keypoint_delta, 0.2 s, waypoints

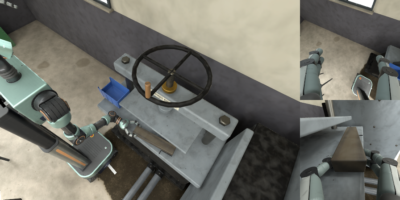R -103 1225 465, 88 22 -43, -44 0 -90, 64, tips 0 -42 145, 12 39 147, -12 39 147. L -880 532 1002, 13 77 62, 97 4 -24, 126, tips 0 75 145, 12 -74 147, -12 -74 147. Camera 1247, 0 85 52, 100 0 0

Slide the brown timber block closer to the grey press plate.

R493500483496501519526501539t500532492i500472494m500474495 L500500499500500501500500501
